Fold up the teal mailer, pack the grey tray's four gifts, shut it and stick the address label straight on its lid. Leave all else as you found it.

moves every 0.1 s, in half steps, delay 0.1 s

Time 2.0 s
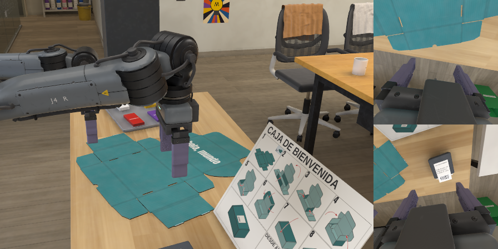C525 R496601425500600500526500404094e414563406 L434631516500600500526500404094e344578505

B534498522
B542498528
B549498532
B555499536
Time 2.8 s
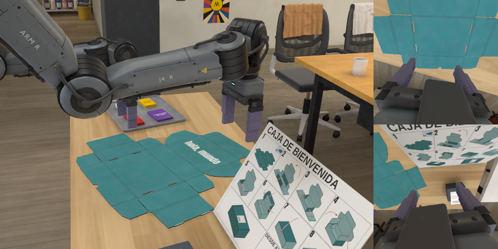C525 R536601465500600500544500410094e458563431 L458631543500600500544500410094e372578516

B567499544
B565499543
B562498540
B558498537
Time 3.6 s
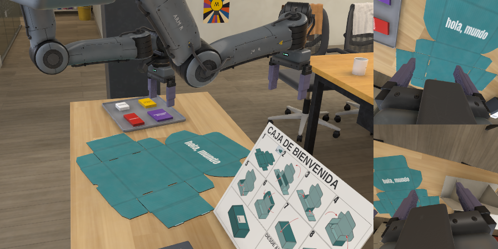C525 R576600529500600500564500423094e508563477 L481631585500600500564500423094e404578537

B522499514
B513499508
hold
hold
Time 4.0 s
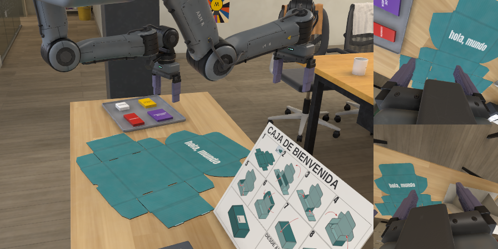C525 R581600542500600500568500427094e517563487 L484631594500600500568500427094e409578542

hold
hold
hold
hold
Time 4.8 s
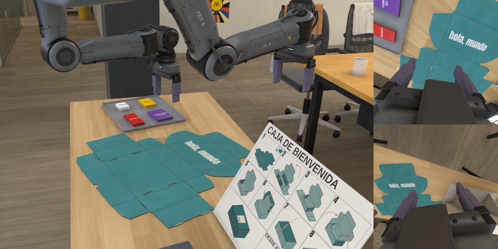C525 R581600541500600500568500427094e517563487 L485631594501600501567501425094e409578542

L542488538525534494500
L555484544531548490500
L562484540536560490500e482488570
L563488530537570492500e478482583
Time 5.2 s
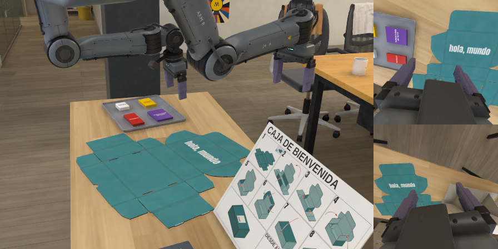C525 R581600541500600500568500427094e517563487 L495628602509597521541515410094e408577552

L554498516532578495500e475474590
L536514497525582499500e473466594
L504532484515584505500e470458593
L464548480507582515500e467452588
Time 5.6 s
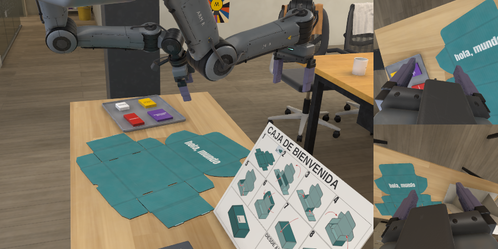C525 R581600542500600500568500427094e517563487 L505629604528591531485536408094e403571572

L425560480499574522500e464446583
L390562485492564529500e464444576
L368554494486552534500e467446565
L361542503484540535500e471450553
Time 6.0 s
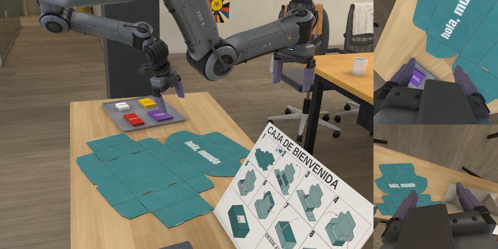C525 R581601541500600500568500427094e517563487 L486642601523596515435527429094e395559590

L368530506483530534500e476454541
L388516505484520528500e481464530
L423508505488512519500e488476519
L460504503495504510500e495488510
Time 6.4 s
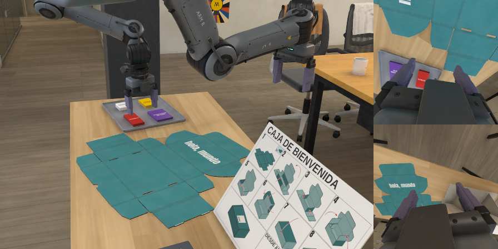C525 R581601542500600500568500427094e517563487 L460647602503600502418503442094e389549599

hold
L499500498
hold
hold
R492524537500478500460 L500542500500500500460
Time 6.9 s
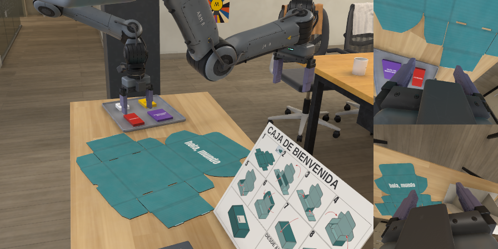C525 R581600542500600500568500427094e517563487 L456647602500600500418500443094e388548601

R483550571500456500460 L500586500500500500460
R472562569500450500460 L501602497500502500460
R462564553500448500500 L499594498
R449570536502448499460 L499556498
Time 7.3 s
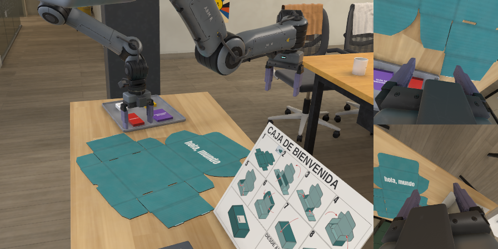C525 R577611554500600499587500451074e521560488 L457665602500600499417500444089e392553597

R440574518503448501460 L498516501503500501460
R431578498501450502460 L499500503500500500460
R430576482500454500460 L500500500500500500460
R430574465500456500463 L500500500500500500462
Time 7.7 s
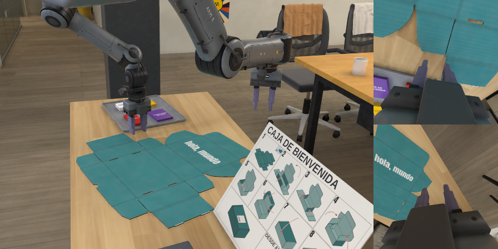C525 R563628557500600499599500488030e521562485 L456670602500600500417500444031e395556595

R431570453501460502500
R433566445501466502500
R435564439500468500500
R438562432500470500500
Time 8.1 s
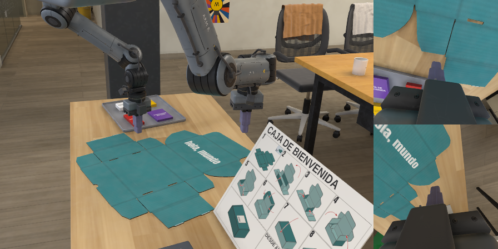C525 R548643546500600500598500518000e516569472 L456670602500600500417500444000e395556595

R441558430500472500500
R444556427500474500500
R444554424501474502500
R448554422501476502500
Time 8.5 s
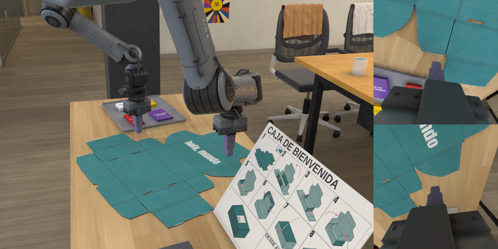C525 R535656530500600500592500538000e514574455 L456670602500600500417500444000e395556595

R449552421500478500500
R450550418500478500500
R455546422500480500500
R473528451
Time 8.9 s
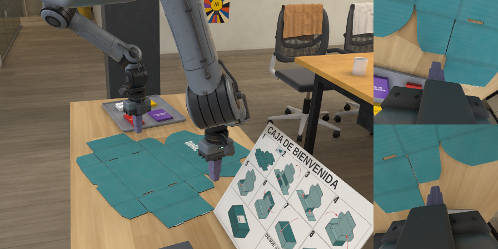C525 R523668511500600500584500554000e515573438 L456670602500600500417500444000e395556595

hold
hold
hold
hold
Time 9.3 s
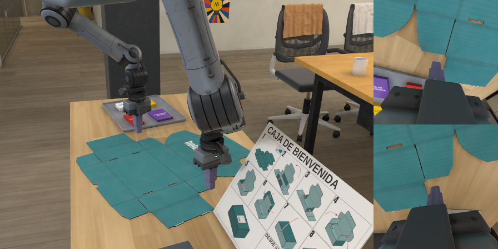C525 R521670508500600500583500556000e516572432 L456670602500600500417500444000e395556595

R500504500 L499504498
R500508500 L500508500
R500510500 L500510500
R498510501 L500510500
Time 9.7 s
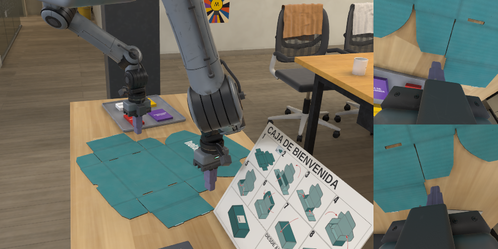C525 R521671507500600500583500556000e516572433 L456671602500600500417500444000e396556594

R498510501 L500510500
R498510501 L499510498
R499510498 L499510498
R499510498 L498512501
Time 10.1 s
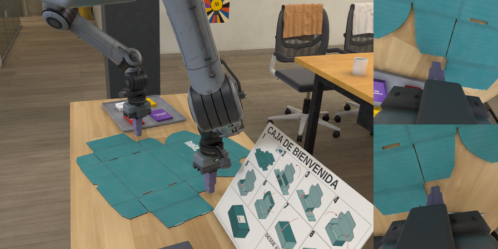C525 R521673508500600500583500556000e516572434 L456673602500600500417500444000e397557594

R498510501 L500512500
R498510501 L500510500
R497510499 L498508501
R497510499 L500510500
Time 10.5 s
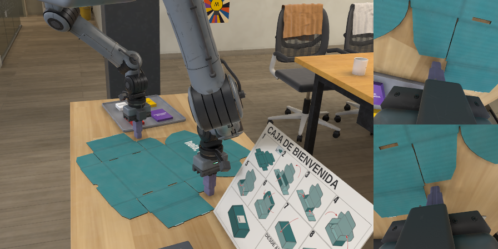C525 R520676508500600500583500556000e516572435 L456676602500600500417500444000e398558593

R498510501 L502510499
R501510502 L500510500
R500500500 L500500500
hold
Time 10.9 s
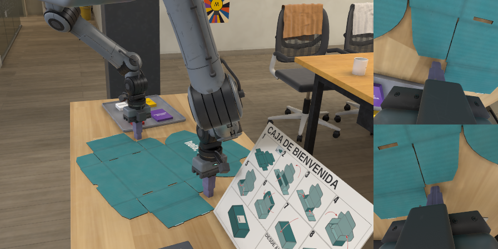C525 R520677508500600500583500556000e516572435 L456677602500600500417500444000e399558592

hold
L500500500
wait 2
R489502513497500499500 L510502485504500502500
R481502526495500496500 L517504471507500503500
R481502523 L515504475
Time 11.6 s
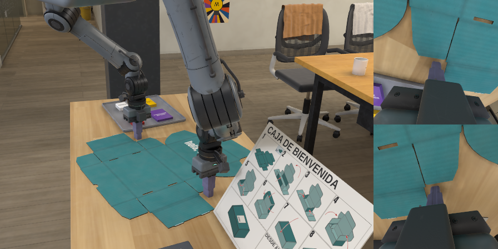C525 R520677508500600499583500556000e516573436 L457676601499600501417500444000e399558592

R488502514500500500500 L509504480
R488498514 L509500480497502499500
R489494513 L507494481
R495492503508500505500 L505494492492502495500
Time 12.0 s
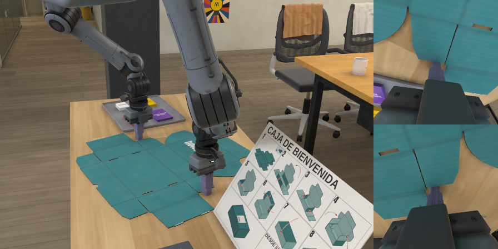C525 R519676509503600495583500556000e515573439 L457676600497600505418500443000e400559591

R502494496511500507500 L499498503489502493500
R503504493 L499506505
R501512497 L499510503
R494508509504500502500 L506508491496500498500
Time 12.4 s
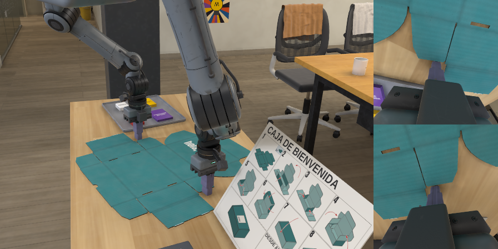C525 R519676508500600500583500556000e516573436 L457676600499600500417499444000e399558592

R489504516508500505500 L511506484494500494500
R489504516 L512504481
R490502515 L512504481495500496500
R489500513508498505500 L510500482492500495500
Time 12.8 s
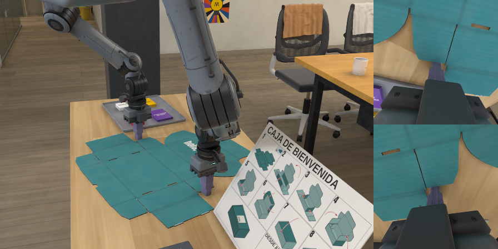C525 R518677509499600501583500556000e515573436 L457677600501600499417500444000e398559592

R490496515511498507500 L510498482489502493500
R490492515515500510500 L510492482485502490500
R490486515519500512500 L513486483481502488500
R489478513516500511500 L513480483484502489500
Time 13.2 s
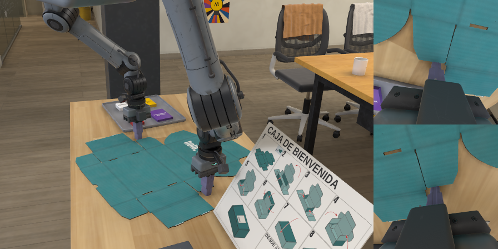C525 R518676509496600505583500556000e516572434 L457676600503600494417500444000e397558592

R489472513514498508500 L513476483488500491500
R487468517511498507500 L513472478488500491500
R485466521511500507500 L515470475489502493500
R482466528511500507500 L519468470489502493500
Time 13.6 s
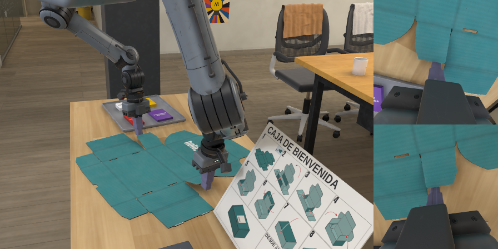C525 R518671511491599514583500556000e516571429 L458670598509599486417500444000e394556594

R478466530510500508500 L521466466489500493500
R476468533512500509500 L520468464489500493500
R473472537515500510500 L524472462485500490500
R471478541516500511500 L528478457481500488500
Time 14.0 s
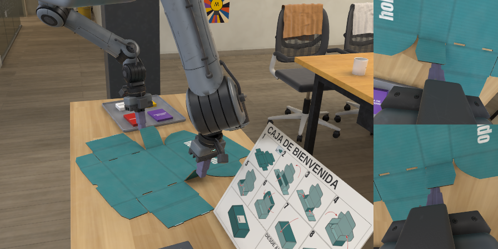C525 R513663517485596522583500556000e515571428 L462663592514597479417500444000e391555595

R470484547517500513500 L531486455481500488500
R468496548516500511500 L532496452484500489500
R470506547515500510500 L529506452487500489500
R469514542507500503500 L527516456493500497500
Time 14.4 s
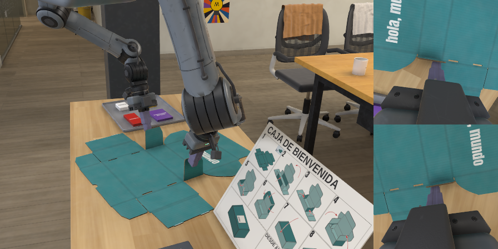C525 R507660527477591534583500556000e513573431 L469660582523591466417500444000e392556593

R475524536496500498500 L525524464504500502500
R484534528488500491500 L519534474514500508500
R490542518480500486500 L511542484520500514500
R490542511476500484500 L507542489524500516500
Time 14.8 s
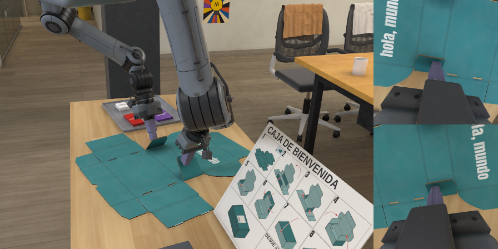C525 R501665535478592532583500556000e510575440 L474665574522592468417500444000e397560589

R494536509475500482500 L506536491527500517500
R496534505477500486500 L505534492523500514500
R498530504484500489500 L503530493516500511500
R498520501491500494500 L501520497509500506500
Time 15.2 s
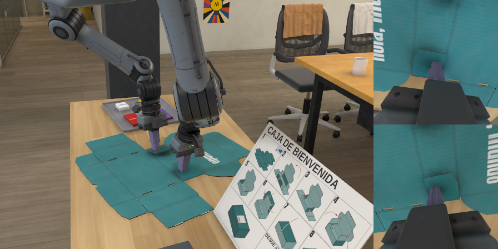C525 R500674537489598515583500556000e508576452 L476674572510598485417500444000e405564585

R502504499501500502500 L499504498500500500510
L501502497500500500505
R500500500
hold
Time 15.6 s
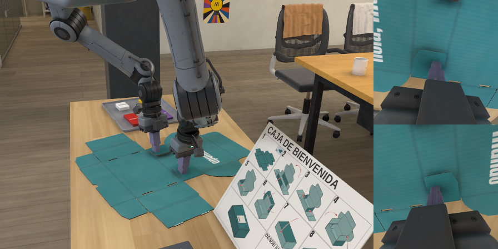C525 R500674537489598514583501556000e508575453 L476674571510599486417500444003e405564584

hold
hold
hold
R498470504498500497500 L501470497502500503500
